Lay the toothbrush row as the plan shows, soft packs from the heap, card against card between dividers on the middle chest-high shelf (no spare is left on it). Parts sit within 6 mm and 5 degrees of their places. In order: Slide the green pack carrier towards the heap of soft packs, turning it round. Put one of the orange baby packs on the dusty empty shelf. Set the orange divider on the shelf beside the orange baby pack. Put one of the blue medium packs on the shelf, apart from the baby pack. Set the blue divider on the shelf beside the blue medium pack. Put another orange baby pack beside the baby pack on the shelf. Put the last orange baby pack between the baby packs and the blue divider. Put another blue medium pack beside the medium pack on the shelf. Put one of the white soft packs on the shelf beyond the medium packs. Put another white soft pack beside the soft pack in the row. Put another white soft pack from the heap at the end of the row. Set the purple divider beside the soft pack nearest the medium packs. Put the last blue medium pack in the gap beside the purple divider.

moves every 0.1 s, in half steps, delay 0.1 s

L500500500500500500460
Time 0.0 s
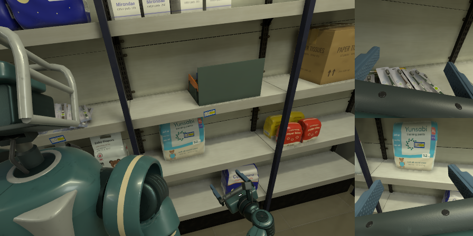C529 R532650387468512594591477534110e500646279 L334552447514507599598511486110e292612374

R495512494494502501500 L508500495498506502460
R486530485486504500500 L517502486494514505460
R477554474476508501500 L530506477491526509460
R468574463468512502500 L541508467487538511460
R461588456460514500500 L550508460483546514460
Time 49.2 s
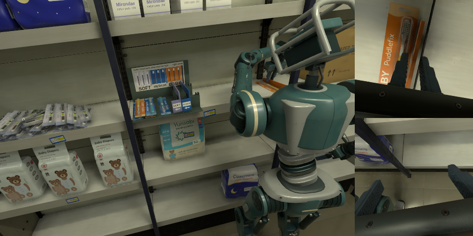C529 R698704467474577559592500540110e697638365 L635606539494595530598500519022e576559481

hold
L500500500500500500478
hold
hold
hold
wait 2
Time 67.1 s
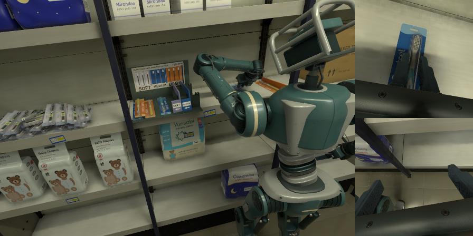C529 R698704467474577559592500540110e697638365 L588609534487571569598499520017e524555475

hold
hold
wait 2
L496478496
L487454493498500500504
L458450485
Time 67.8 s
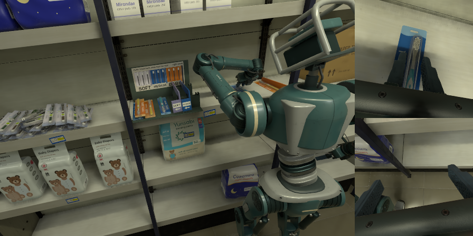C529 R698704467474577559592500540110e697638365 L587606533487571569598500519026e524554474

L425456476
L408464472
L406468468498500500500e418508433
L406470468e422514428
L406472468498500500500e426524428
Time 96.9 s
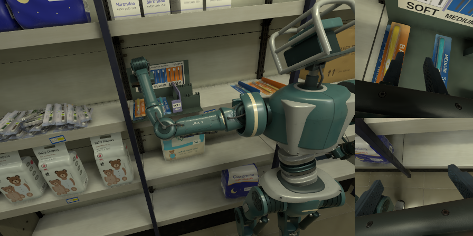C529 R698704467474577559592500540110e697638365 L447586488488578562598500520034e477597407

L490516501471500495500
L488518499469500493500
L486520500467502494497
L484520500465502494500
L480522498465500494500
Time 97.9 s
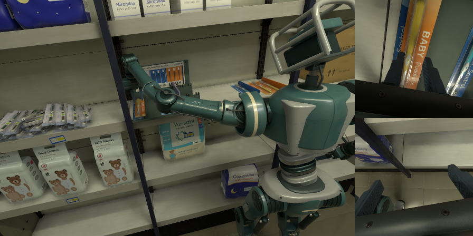C529 R698704467474577559592500540110e697638365 L436599487499599511598499519031e480576428

L496528498
L500514500502500500497
L500504500502500500497
L500500500
hold
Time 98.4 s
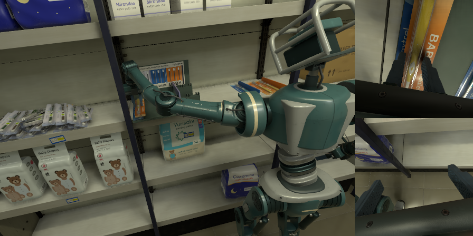C529 R698704467474577559592500540110e697638365 L434606487499599510598500519028e479579427

L500500500500500500497
hold
L500500500500500500497
hold
L500500500500500500497
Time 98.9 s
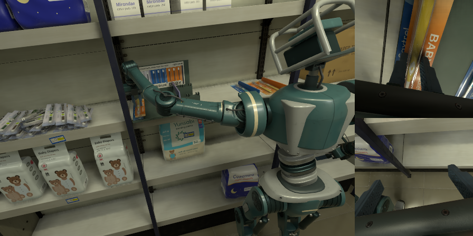C529 R698704467474577559592500540110e697638365 L434606487499599510598500518022e479579427

hold
L500500500500500500497
hold
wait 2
L501476494500500500497
L507450487
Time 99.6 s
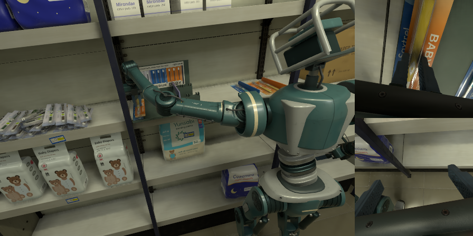C529 R698704467474577559592500540110e697638365 L434605486499599510598500519017e479579427

L519436488
L527434491
L538434496e507462493
L557438504e510450481
L576440512500504500500e512448479
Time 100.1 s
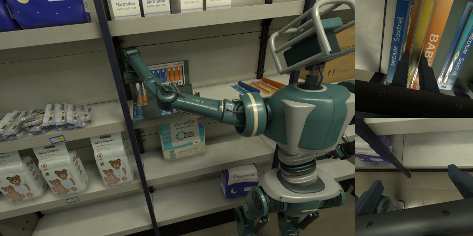C529 R698703467474577559592500540110e697638365 L442588484498599510598500519017e481572427

L588454516500518500500e511460477
L597470517498534500500e508472481
L599486517498550500500e503488490
L599496519500560498500e502498496
L595502520500564498500
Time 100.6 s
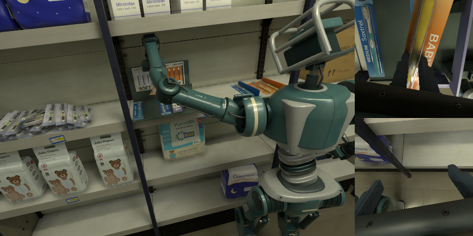C529 R698704467474577559592500540110e697638365 L467579489500600510599501489017e483563421

L595502520500566498500
L595500520500566498500e502500518
L595500520502566500500e502500522
L591502520502566500500
L589502520500564498500
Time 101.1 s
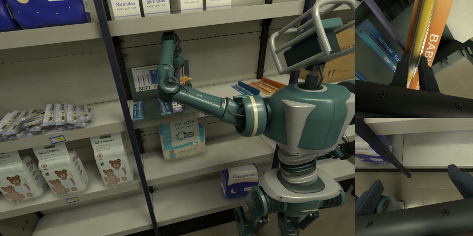C529 R698704467474577559592500540110e697638365 L495579494506600507570501429017e484562426

L587500522500564498500
L587500522500564500500
L583500521500564500500e522472532
L581500519500564498500e524472534
L579500521500564498500e526476537
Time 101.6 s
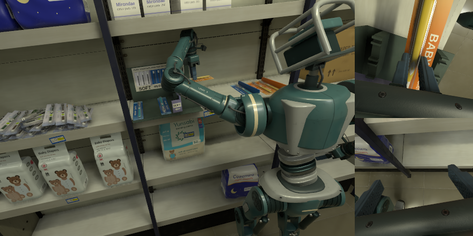C529 R698703467474577559592500540110e697638365 L516579499509600502523500403017e488557433

L575500522500564500500e529478541
L573500522502564500500e531480541
L571500520500564498500
L568500515500562498500
L570502510500562500500
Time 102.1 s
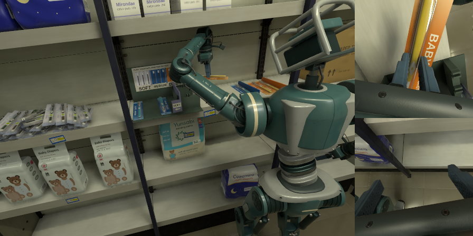C529 R698704467474577559592500540110e697638365 L537579505509599496462499407017e497551444

L569502504500564500500
L568504496500562500500e529490529
L567508485502564500500e525490521
L568510474502564498500e520494518
L577516469500560498500e525494523
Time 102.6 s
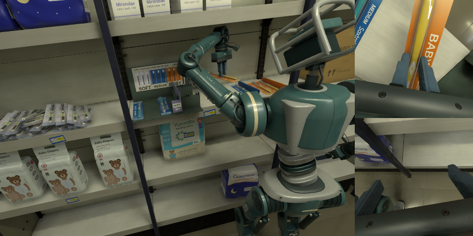C529 R698704467474577559592500540110e697638365 L556581504505600492416500446017e505548454

L587522472500554500500e536492530
L597526487500540500500e551490541
L601528505500522500500e563490545
L602530517e574492548
L601532521500500498500e578496546
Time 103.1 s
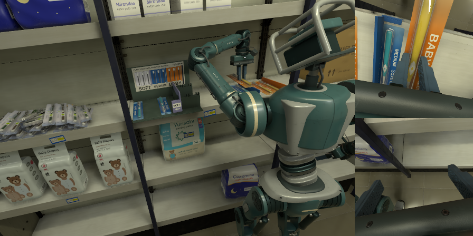C529 R698704467474577559592500540110e697638365 L581587501501600490402500481017e517545463

L601532523e581500543
L599532523e583504539
L587536520e574510534
L566542517
L535544510
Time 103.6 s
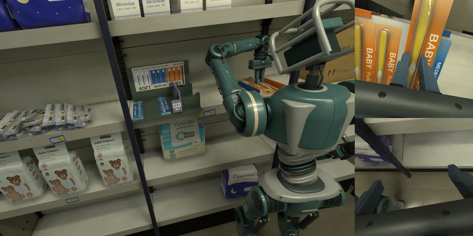C529 R698704467474577559592500540110e697638365 L607597506502599490402500481017e539546474

L513540505
L500524502
L498508500500500500500
hold
hold
L496504515
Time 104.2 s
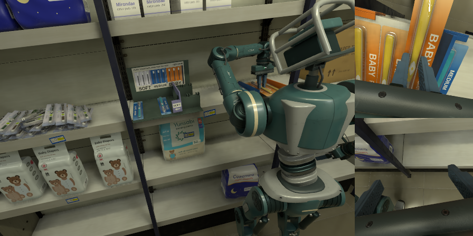C529 R698704467474577559592500540110e697638365 L610604507502599490402500480017e542549478

L491508531
L488510540
L488510540
L490512537
L490512537
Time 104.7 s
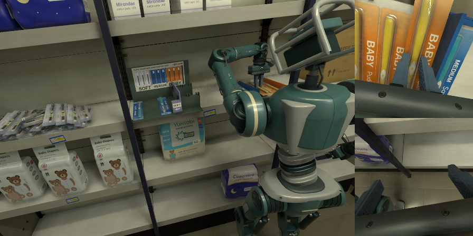C529 R698704467474577559592500540110e697638365 L608606515502599490402500480017e543553480

L490512533
L491514527
L494514515
L497514506
hold
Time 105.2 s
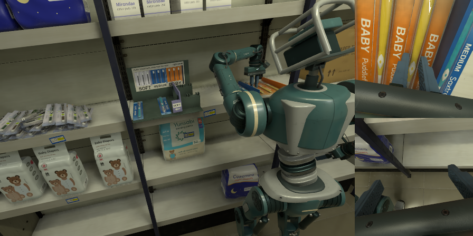C529 R698704467474577559592500540110e697638365 L606610522502599490402500480017e545556482

L498502500500500500509
hold
hold
hold
hold
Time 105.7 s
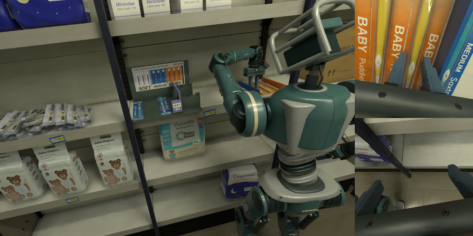C529 R698704467474577559592500540110e697638365 L605611523502599490402500480026e544557482

hold
L500474500
L496450498500498500508
L475436493498484498500
L448436486498468496500
L421452481497456494500
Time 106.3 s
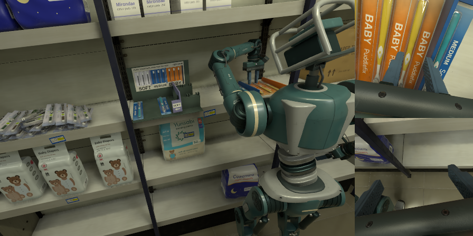C529 R698704467474577559592500540110e697638365 L602600522504599489404501472034e543554481

L409472474497448492500e402482455
L403480475497442490500e397486445
L401482475497442492500e403494440
L403482475495442492500e413502439
L403482477495442492500e418508437
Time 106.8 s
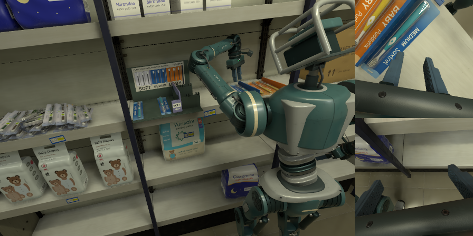C529 R698704467474577559592500540110e697638365 L576592515516598493430506428034e518549467

L401482477497442492500e422512432
L403482477497444492500e430516431
L401482477495442492500e438520430
L401484479495442492500
L401484479497444492500
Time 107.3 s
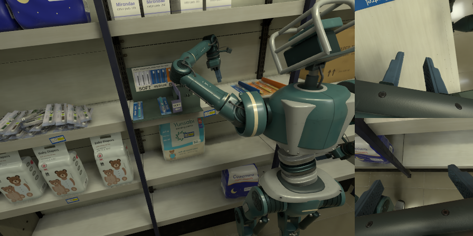C529 R698704467474577559592500540110e697638365 L546587508527596503486507401034e494555445

L401482477497444492500
L401482477495442492500
L401482479495442492500e470530445
L399482479497442492500e474530449
L397484477499444492500e477538458
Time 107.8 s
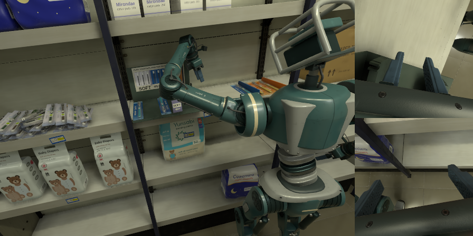C529 R698703467474577559592500540110e697638365 L521582502530594515535503407034e485563431

L397488479501444492500e478548464
L395490480503440492500
L397494479507440491500
L397496479511442493500
L393500482513442492500
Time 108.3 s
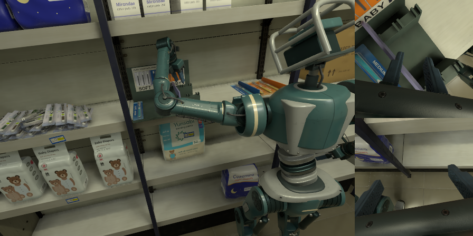C529 R698704467474577559592500540110e697638365 L492579496525591534580501440034e479576420

L393504482515442492500
L391510482517442494500
L393514480518442496500
L397518479518444498500
L403520483518448500500e500542468
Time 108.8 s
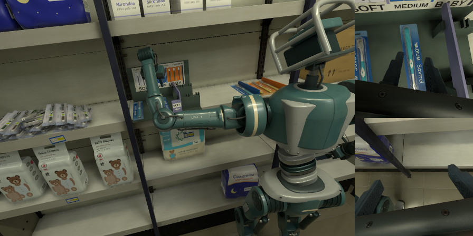C529 R698704467474577559592500540110e697638365 L460582490502581558600500497034e477593411

L424518486514460502500
L446512488508472501500
L473504495504486502500
hold
hold
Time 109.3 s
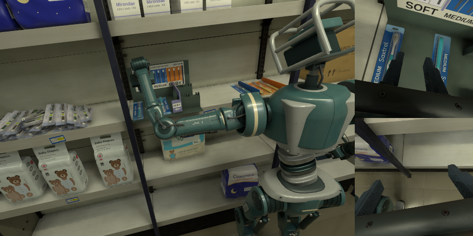C529 R698704467474577559592500540110e697638365 L447585488488577563598500519034e478598407

L500500500500500500500
L500502502
L497506506494500499500
L491512511486500498500
L486518520477500496500
L481524524471502495497
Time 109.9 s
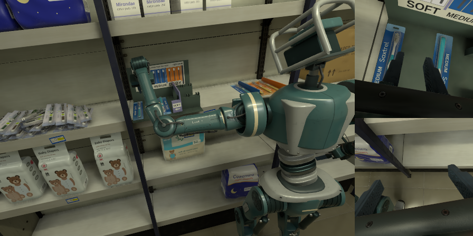C529 R698704467474577559592500540110e697638365 L446587489488580559598500519034e477595408

L477528525469502493500
L470534523467500494500
L461544512469500495500
L454554505473502495500
L464556500484500498500
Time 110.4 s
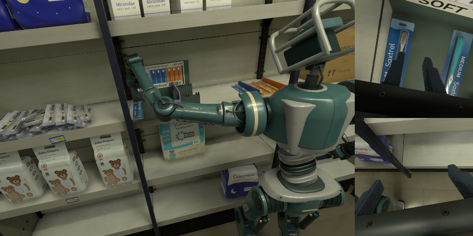C529 R698704467474577559592500540110e697638365 L439596495494594533598500518031e478581422

L480550500494500501497
L492542499498500500497
L498530500
L500516502
hold
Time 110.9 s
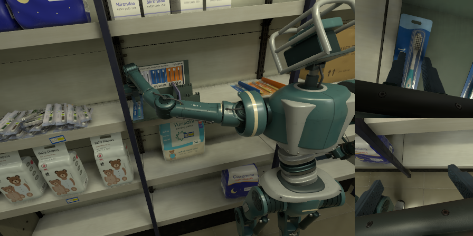C529 R698704467474577559592500540110e697638365 L433608495496597525598500518028e478582425

hold
L500500498500500500497
hold
L500500500500500500497
hold
